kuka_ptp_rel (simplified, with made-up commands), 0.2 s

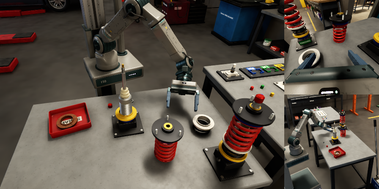R joints -19 43 16 99 -95 63 -46, 677 157 86, 72 -52 -46, -58 -81 1, 110. Torso joints 371. Base. Camera 1134 -256 618, -71 34 -62, 43 90 0

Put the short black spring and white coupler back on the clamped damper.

PTP_REL {A1 -3.02, A2 4.77, A3 -0.85, A4 -7.55, A5 -3.13, A6 -0.04, A7 -2.13}
